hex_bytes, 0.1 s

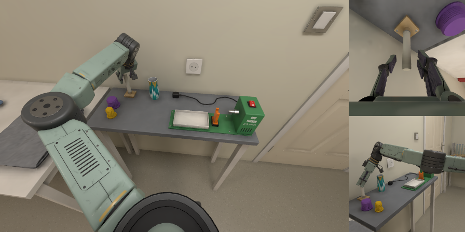R -269 399 681, -36 82 45, -79 0 -62, 52. Base. Head -8 46. Camera 522, 0 72 69, 100 0 0

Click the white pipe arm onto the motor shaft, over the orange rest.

7FE8007F8800800800E64800800800800800
